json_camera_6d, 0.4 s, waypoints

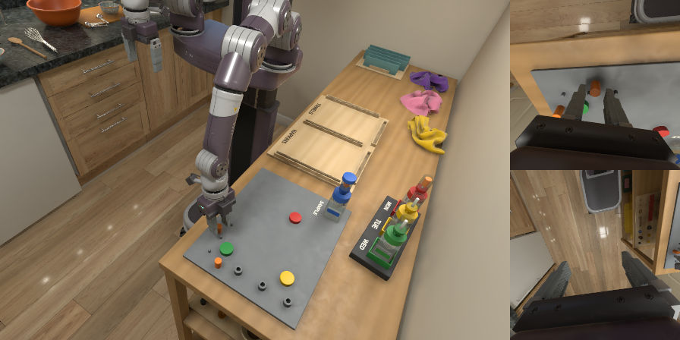R -337 -331 931, -10 71 70, 85 43 -31, 94. L -103 160 883, 1 79 61, 72 -43 55, 35. Base. Camera 1641, 10 -71 -69
{"right": {"position": [-0.337, -0.331, 0.931], "rotation": [0.518, -0.559, 0.647, 0.849, 0.426, -0.312], "gripper": 0.094}, "left": {"position": [-0.103, 0.160, 0.883], "rotation": [-0.697, -0.432, 0.573, 0.717, -0.429, 0.549], "gripper": 0.035}, "base": [0.000, 0.000, 0.000]}

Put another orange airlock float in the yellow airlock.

{"right": {"position": [-0.337, -0.331, 0.931], "rotation": [0.518, -0.559, 0.647, 0.849, 0.427, -0.311], "gripper": 0.094}, "left": {"position": [-0.103, 0.160, 0.882], "rotation": [-0.696, -0.431, 0.574, 0.718, -0.428, 0.550], "gripper": 0.014}, "base": [0.000, 0.000, 0.000]}
